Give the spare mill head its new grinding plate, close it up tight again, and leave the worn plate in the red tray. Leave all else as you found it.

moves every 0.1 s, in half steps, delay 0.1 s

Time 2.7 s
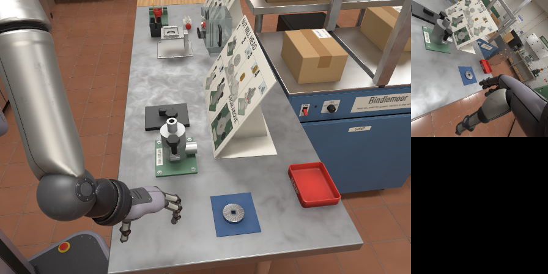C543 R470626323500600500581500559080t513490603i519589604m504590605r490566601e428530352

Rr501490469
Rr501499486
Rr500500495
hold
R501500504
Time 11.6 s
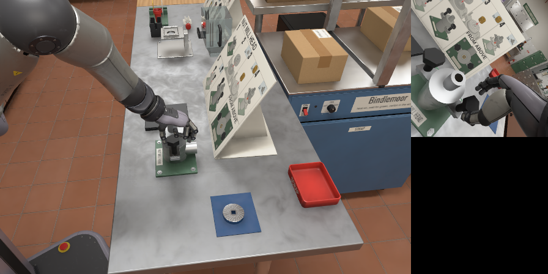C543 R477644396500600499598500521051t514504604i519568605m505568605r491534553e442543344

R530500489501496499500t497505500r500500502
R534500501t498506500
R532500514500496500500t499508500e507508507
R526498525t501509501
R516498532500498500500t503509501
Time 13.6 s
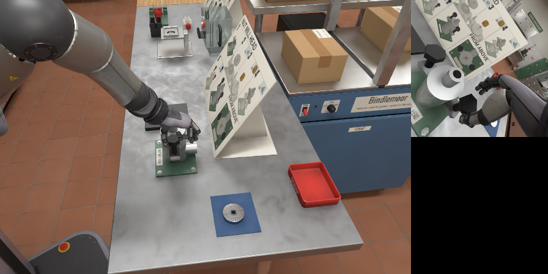C543 R478645395500600500595500530054t513502604i519568605m505568605r491534555e442543342

R529498517500496500500t498508500
R522498526t500509500e508506520
R513498532500496500500t503509500
R501498537t506508501
R487500536500496500500t508506501
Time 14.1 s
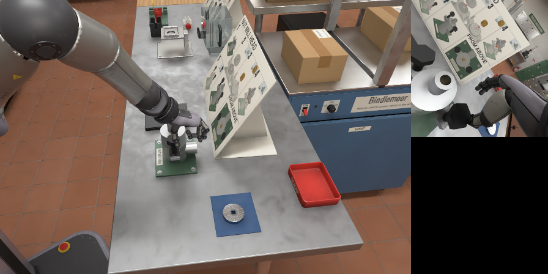C543 R484645397500600500595500532047t505509603i519568605m505568605r491534555e443544344

R476500533t509503501
R466500523500498500500t510498501
R461502511500498500500t510494501
R459502497t507490501
R464502484500496500500t503488501
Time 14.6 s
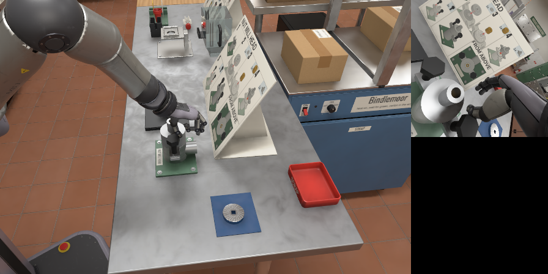C543 R481644403500600500594500535036t517520604i519568605m505568605r491534555e443543347

R474502475t499487501
R486500470500496500500t496489500
R494500473t494491500
Rt493495500
Rt492499500
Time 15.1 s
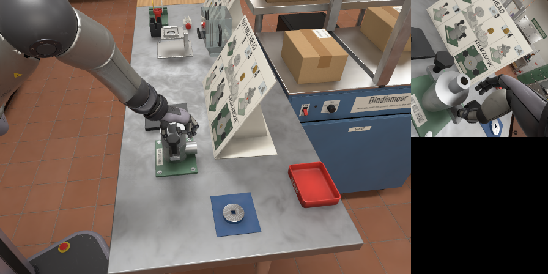C543 R477645399500600500593500537051t520504605i519568605m505568605r491534555e442543343

Rt491502500
Rt491504499
Rt492506499
Rt494507499
Rt496508500
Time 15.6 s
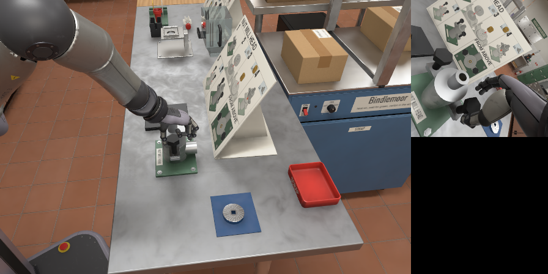C543 R477645398500600500593500537052t511503604i519568605m505568605r491534555e442543342

Rt497509500
Rt499510500
R501498499t500511500
R506498492t500511500
R513498485500498500500t501512500
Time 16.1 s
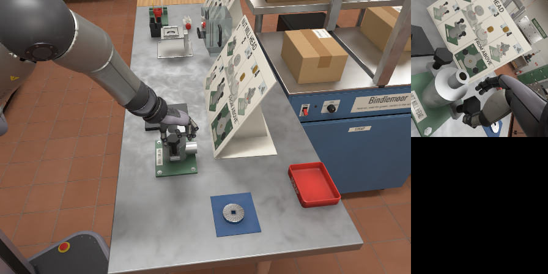C543 R477645398500600500593500537050t510505604i519568605m505568605r491534555e442543342

R522498485t501512500
R530498491500496500500t502512499
R531498504t502512499
R530498515t504510499
R522498526500498500500
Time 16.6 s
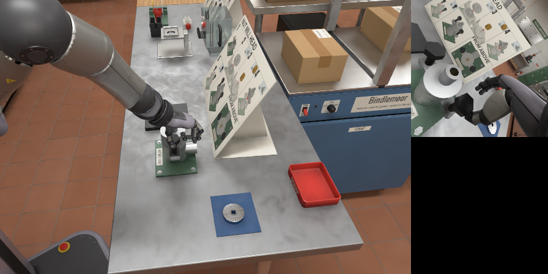C543 R481645395500600500592500539042t509513604i519568605m505568605r491534555e442543342

R514498533500496500500t505504500
R501500537t505501501
R490500536t506498501e506506519
R479500530500498500500t506496501e505506512
R469500523500498500500t506493501e504504504
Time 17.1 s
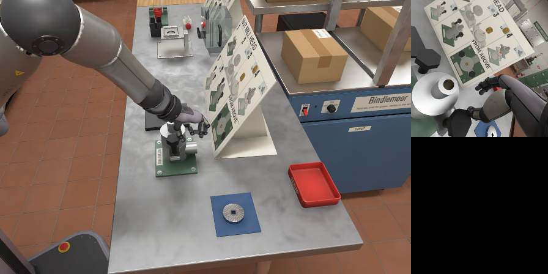C543 R484644400500600500591500541036t511520604i519568605m505568605r491534555e443543346

R463500513500496500500t505491501e501502499
R460502501t503489501e500500489
R464502487t500488501e499500479
R468500477501498499500t497488500e498500472
R480500469501496499500t494490500e497500467
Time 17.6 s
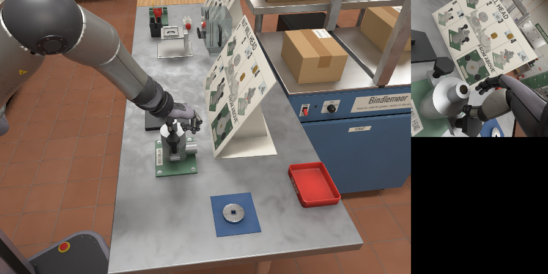C543 R478645403500600500591500543043t519513605i519568605m505568605r491534555e443544345

R492500467t493492499e496500466
R503500468t492495499e496502469
R513500472500496500500t492499499e497502476
R522500480t492503500e499502484
R529498490t494505500e500502494
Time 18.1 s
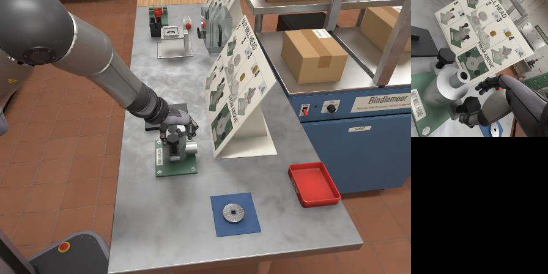C543 R477645397500600500590499544053t515502604i519568605m505568605r491534555e442544340

R530498503499498499500t496506500e502502509
R529498514500496500500t498508500e503500519
R522498524t500509500e505500526
R514498530500496500500t502510500e504500529
R503498536t505509501e503500530
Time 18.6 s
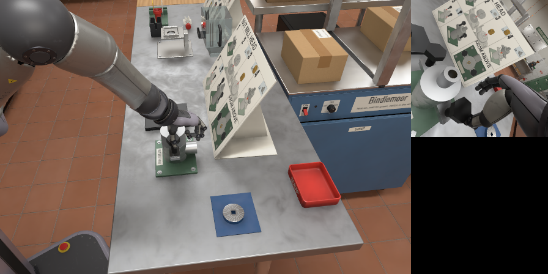C543 R483645397500600500589500547049t506506604i519568605m505568605r491534555e443544342

R490500536t507507501e503500527
R479500533500498500500t508504501e502500520
R469500526t509500501e501500510
R463502513500496500500t510496501e500502497
R459502500t508492501e501502486
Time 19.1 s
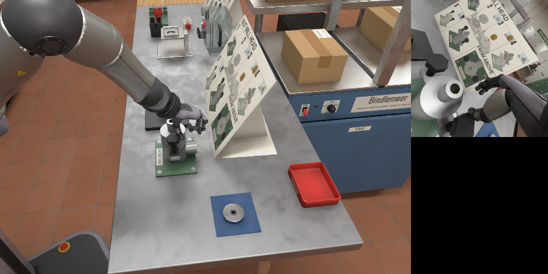C543 R482644404501600500588499548035t511520604i519568605m505568605r491534555e443543347

R461502487t505489501e500502476
R468502477500498500500t501487500e500502470
R480500469t497488500e499502466
R492500467500496500500t495490500
R503500468t493493500
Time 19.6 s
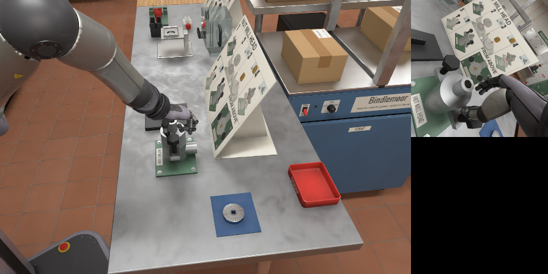C543 R477645402501600500587499550045t520511604i519568605m505568605r491534555e443544343

R511500471500496500500t492496500
R519500482t495502500
R516498494499496501500t498505500
R487498498
R459498497t500505500
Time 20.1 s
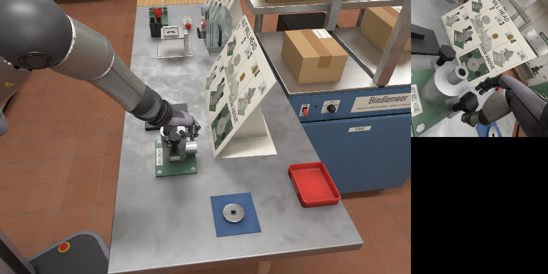C543 R479645397501600500586499552050t512506605i519568605m505568605r491534555e442544339

R455498498500500500500t501504500
hold
R486500499t501500500
R496500501
hold
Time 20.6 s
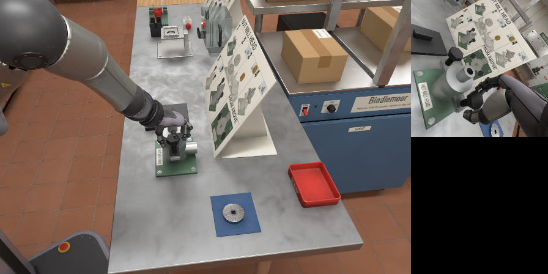C543 R473645396500600500585500552045t513510605i519568605m505568605r491534555e441543337

hold
R496498501500522500500
R493494501500556500500e503498530
R494492503500588500500
R496490501500606500500
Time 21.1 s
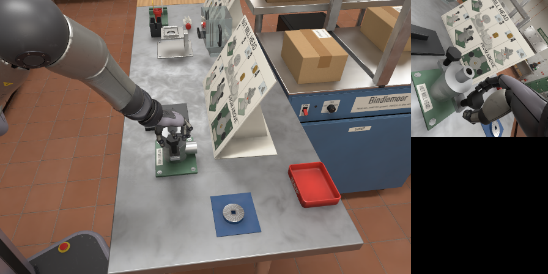C543 R473644396500600500590500543046t513510605i519568605m505568605r491534555e441543339

R497492503499600499500
R499494501499582499500t500501500i500499500m500499500
R499496501499554499500t500509500i500491500m500491500
R499498501500530500500t500512500i500488500m500488500
Rt500502500i500499500m500499500
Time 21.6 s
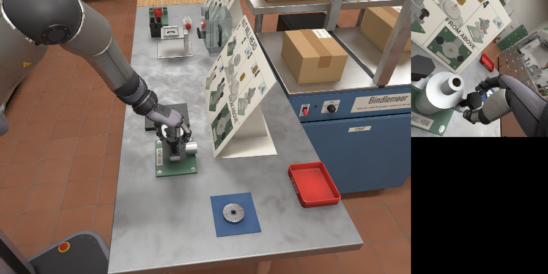C543 R473643396500600500599500483041t513512605i519566606m505566605r491534555e442542352

Rt501513497i500494498m500494498r500500499
Rt502529490i499486496m500487495r500500498
Rt505541480i498478493m499479491r500500497
Ri498479493m499480491
Rt505539480i497478492m499479491r500500498
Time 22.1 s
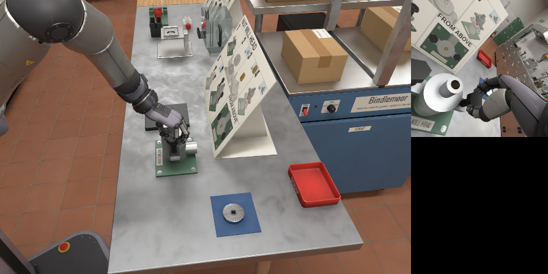C543 R473643396500600500597500477025t513522604i520559605m505559605r491534553e442542353

R497498500500478500500t504538481i497478493r500500498
R494496500499444499500t504534484i498481494m499482493r500500498
R494496497499414499500t503531487i499483495m499484494r500500498e496498428
R494496497499396499500t501527489i500485496m500487495r500501498
R494496500500390500500t497523492i500487497m501490497r500501498
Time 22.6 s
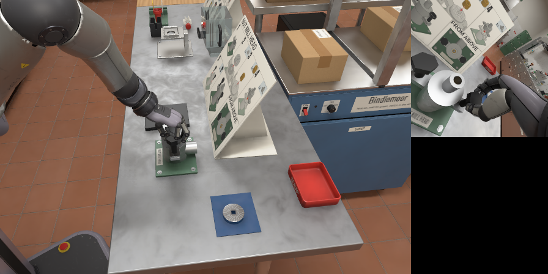C543 R473643396500600499600500507024t519522604i518560605m504557604r491534550e441542344

R496496501500388500500t492520493i500487497m501493498r500501498
R497494500500394500500t489516494i499490497
R497494500500406500500t486512496i499492498m502493497r500501499
R497492500500422500500t484510497i500493498m502494497r500501499
R496488498500434500500t483508498i500494499
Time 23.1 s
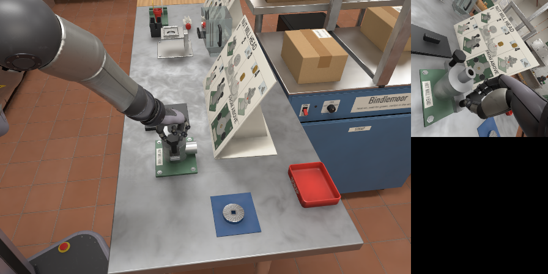C543 R473643397501600500571500570020t525525603i519557605m503558605r491535547e439542334

R499486496500446500500t489508498i500496500m501491498
R504486496500458500500t493508498i500498500m500489497
R506488497500470500500
Rt496506498i500501500m499492498
Rt497504499m499494498
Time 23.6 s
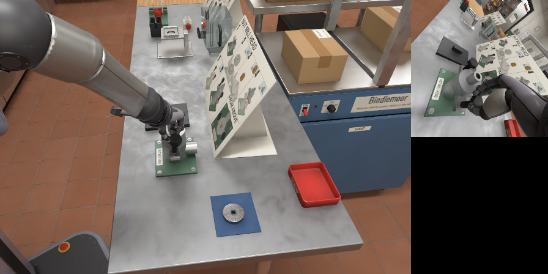C543 R472642397500600500545500589018t513525604i520553604m506559606r491536547e439542333

Rt498502499i500502500r500500501
Rt498500500i500502501m500495498r500500502
Rr500499503
R506492500t498499500r500499503
R504480502m499496499r500499503
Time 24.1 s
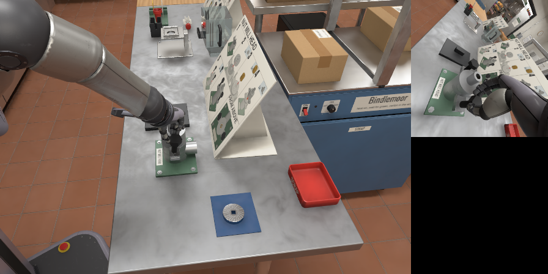C543 R472641396500600500542500591021t514523604i520555605m506559606r491536549e438541333

R506468500500504500500r500499503
R513460496500510500500
R520466492500518500500t500502500
R532486487500528500500t501500500m500501500r500500503
R539506483499534499500m500501500
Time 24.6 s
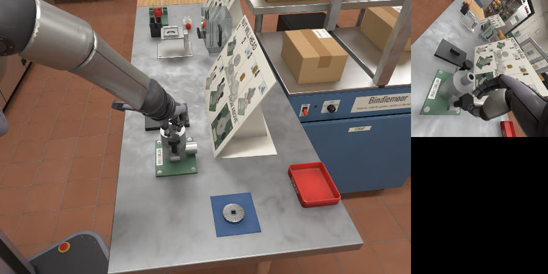C543 R475636395500600500547500588019t512523604i520556606m505555605r491534553e434537336

R532512484499528499500
hold
hold
R500498500500502500500
R499498501
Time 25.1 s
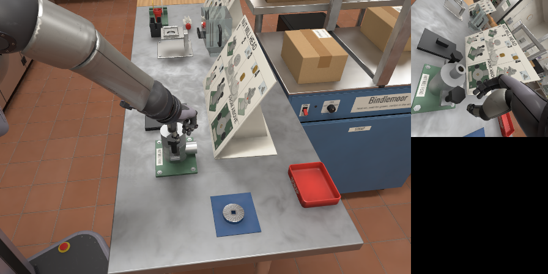C543 R480637393501600500559500581020t513523604i520556606m505556605r491534555e435537336

hold
R499498501t500497500i500503500m500502500
R494484503500504500500t500489500i500511500m500511500
R491468505500510500500t500488500i500512500m500512500
R490464504500522500500i500509500
R490472504500534500500
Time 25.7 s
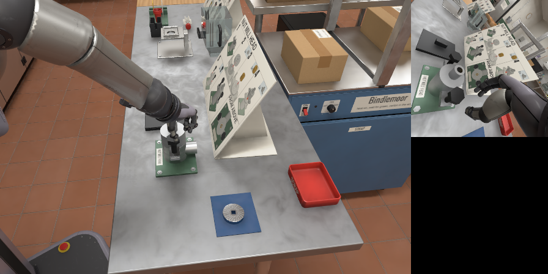C543 R480635393500600500561500579037t513515604i520564606m505565605r491534555e434536337

R493484504500544500500
R493492504500548500500
R493496504500550500500
R493496504499550499500
R493496504499550499500
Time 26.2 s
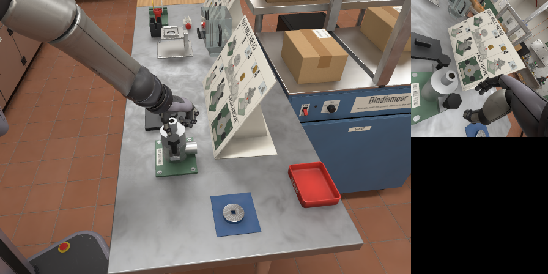C543 R478632394500600500581500559045t513510604i520568606m505569605r491534555e429531344

R493496504500548500500e482486549
R493498504500548500500e481490550
R491500502500548500500
R491500502500550500500
R491500505500550500500
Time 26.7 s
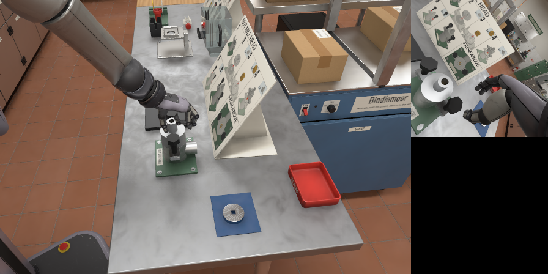C543 R477632394500600500597500525045t513510604i520568606m505569605r491534555e424527356

R491500505500550500500
R493500504500550500500
R493502504499550499500
R493502504499548499500
R493502504500548500500
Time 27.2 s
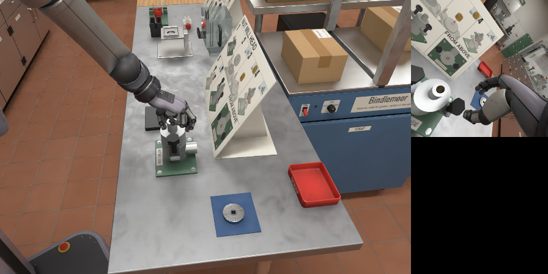C543 R476632395500600500600500494045t513510604i520568606m505569605r491534555e420527366

R493502504500548500500
R493502504500550500500
R494504503500550500500
R493504504500550500500
R494504503500550500500
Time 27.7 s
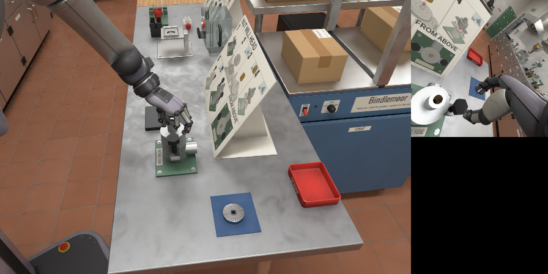C543 R475632396500600500592500461045t513510604i520568606m505569605r491534555e421529371

R493504504500550500500
R494506503500548500500
R493522504500538500500
R490540504500524500500e515528537
R490552504e514530542
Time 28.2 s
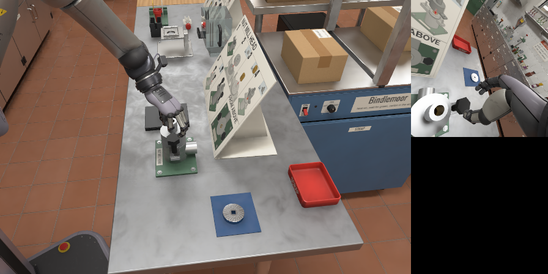C543 R474634396500600500574500433045t513510604i520568606m505569605r491534555e424533375

R494552503e513530537
R496538501500502500500e510522526
hold
hold
Rt500504500i500498500m500498500
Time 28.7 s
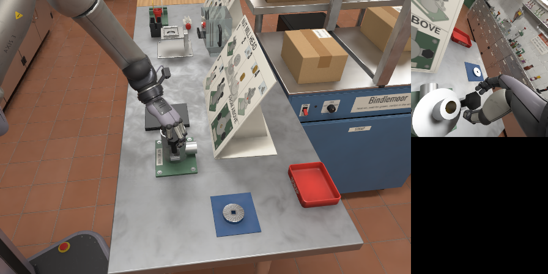C543 R473643396500600500570500429045t513510604i520568606m505569605r491534555e427538381

R499500501t500512500i500489500m500489500
Ri500488500m500488500
Rt501508499i500496499m500496499
Rt502522493i499491497m499491496r500500498
Rt504536484i498483494m499485493
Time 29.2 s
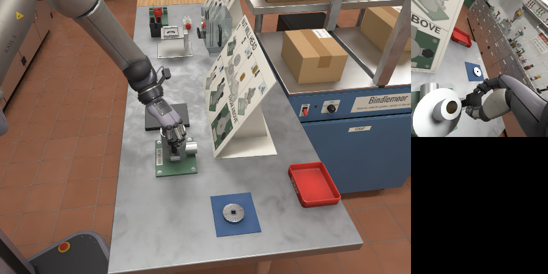C543 R473643396500600500570500429028t513519604i520560605m505560605r491534555e427538382

Rt505539480i498479493m499481492r500500498
Ri498478492m499480491r500500498
Rr500500498
Rt504535483i497479493m500481492r500500498
Rt504533485i498482494m501483494r500500498
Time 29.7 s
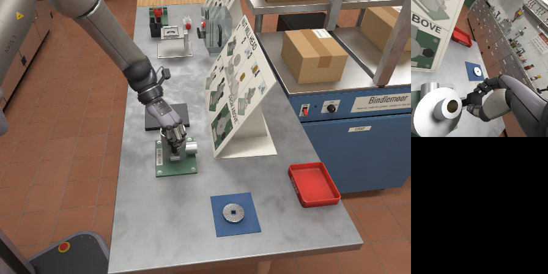C543 R473643397500600500570500429025t513522604i520559605m504559604r491534552e427538382

Rt503529488i498484496m501485495r500500498
Rt502526490i499486496m500487496r500500498
R499498499500488500500t502523492i499488497m500489496r500501498
R496498498500460503500t501520493i499489497m500490496r500501498
R493498498500430503500t501519494m500491497r500501498
R493498498500410503500t500520493
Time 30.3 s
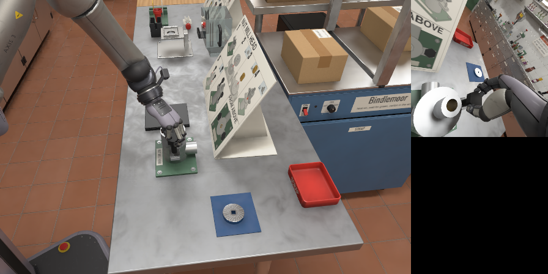C543 R473643396499600500578500437026t515521604i519560605m505559604r491535548e425536381

R494498503501404501500t497523492i500487497m500491497r500501499
R497496506501406499500t494526491i500484496m500491497e488480473
R498496504503408497500t493528489i499484496m500489496
R499496501501406499500t492526490i499487497
R499496499501402499500t488522491i499488497m502490496
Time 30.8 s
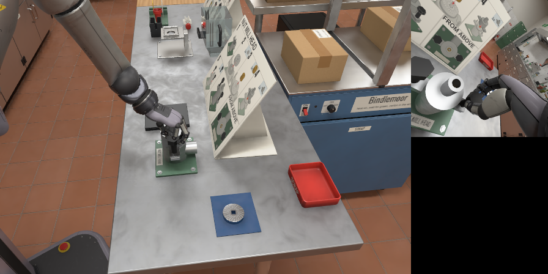C543 R473643397500600500599500489021t521524604i519558605m503558605r491536547e423533377

R497494500499408499500t484519493i499490497m502491497
R499492501500416500500t481516494i500492497m503493497
R496490504500426500500t487515496i500490498m503493498
R499490499500438500500t501513496i500497500m501490497
R503488497501450499500t507514496m499486496
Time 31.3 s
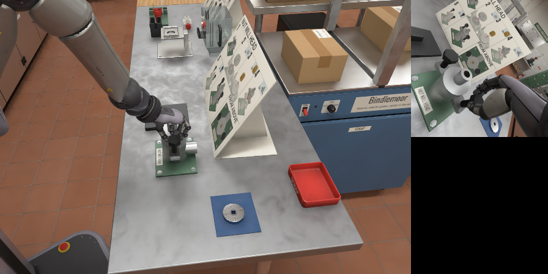C543 R473643397500600500587500550019t515526604i520554604m505561606r491536547e433534352

R501486499500462500500t504512496i499498500m499489497
R499492501500476500500t498506499i499500500m500493498
Rt495504499i500501500m501495498
Rt494503500m501496499r500499501
Rt495503499i500501500r500499502
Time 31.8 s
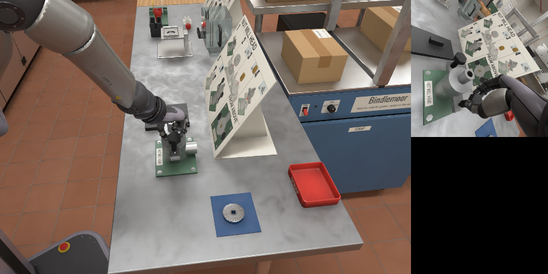C543 R473641396500600500574500567022t519524604i520556605m504560606r491536547e434535346

Rt497505499m500494498
Ri500498499
R497500503497500497500t500508498m500493498
R494502505490500493500t501510498i500497500m500493498
R491504508486500488500t502512497i500497500m500492498r500501499
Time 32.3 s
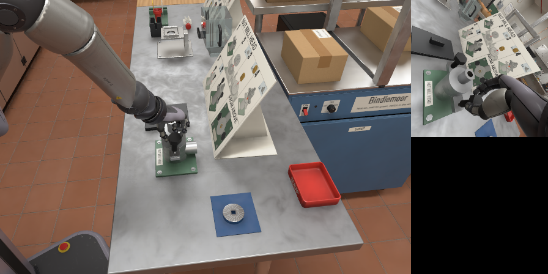C543 R473641396500600500574500567022t517522605i520555604m505560606r491535549e434535346

R490506512482500486500t502513496i499496499m500491497
R491506511485500487500t500511497i499497499r500501498
R493508507t497507498i499499499m500494498
Rt498503499i500499500m500497499r500499500
R497504500t499500500i501500500m500500501r500500501
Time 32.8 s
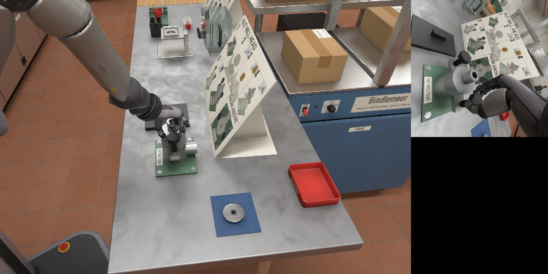C543 R472642398508599490574501567021t520524604i519555605m504560606r491536547e432533357

Rt501499500i500501500m500502500r500500501
Rt501498500i500503500m500503500
Rt500497500i500504500m500504499
Rt498492500i500509500m500507499r500499502
Rt495492500i500508500m501504499r500499504
